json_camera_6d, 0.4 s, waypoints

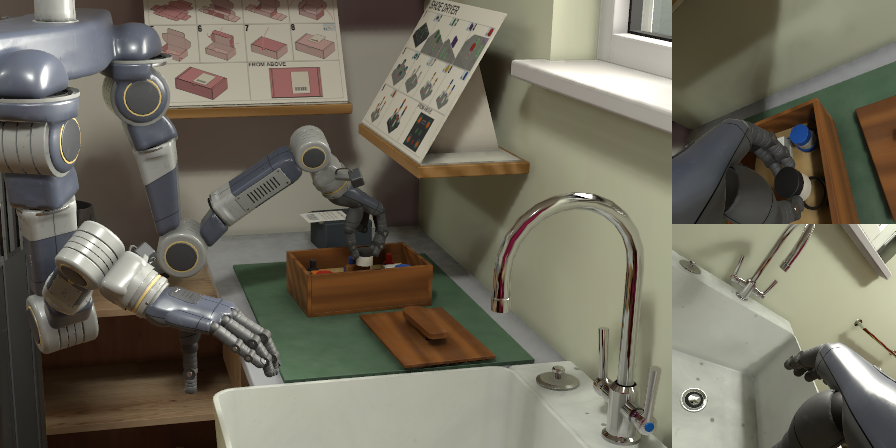R -136 194 1415, 33 92 19, 93 -29 -22, 96, tips 15 -12 123, 21 106 124, 4 106 125, -13 107 122, -28 104 102. L 54 50 2065, 0 96 27, -81 15 -57, 26, tips 15 -26 124, 23 -67 125, 7 -66 125, -11 -43 55, -22 -42 51. Base. Camera 1557, 1 -96 -27
{"right": {"position": [-0.136, 0.194, 1.415], "rotation": [0.152, -0.255, 0.955, 0.931, -0.287, -0.225], "gripper": 0.096, "thumb": [0.015, -0.012, 0.123], "index": [0.021, 0.106, 0.124], "middle": [0.004, 0.106, 0.125], "ring": [-0.013, 0.107, 0.122], "little": [-0.028, 0.104, 0.102]}, "left": {"position": [0.054, 0.050, 2.065], "rotation": [0.591, 0.217, -0.777, -0.806, 0.153, -0.571], "gripper": 0.026, "thumb": [0.015, -0.026, 0.124], "index": [0.023, -0.067, 0.125], "middle": [0.007, -0.066, 0.125], "ring": [-0.011, -0.043, 0.055], "little": [-0.022, -0.042, 0.051]}, "base": [0.000, 0.000, 0.000]}

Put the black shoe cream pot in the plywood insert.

{"right": {"position": [-0.136, 0.194, 1.415], "rotation": [0.152, -0.255, 0.955, 0.931, -0.287, -0.225], "gripper": 0.096, "thumb": [0.015, -0.012, 0.123], "index": [0.021, 0.106, 0.124], "middle": [0.004, 0.106, 0.125], "ring": [-0.013, 0.107, 0.122], "little": [-0.028, 0.104, 0.102]}, "left": {"position": [0.053, 0.085, 2.075], "rotation": [0.591, 0.217, -0.777, -0.807, 0.154, -0.571], "gripper": 0.011, "thumb": [0.016, -0.039, 0.121], "index": [0.022, -0.061, 0.124], "middle": [0.006, -0.059, 0.123], "ring": [-0.011, -0.044, 0.055], "little": [-0.022, -0.042, 0.051]}, "base": [0.000, 0.000, 0.000]}
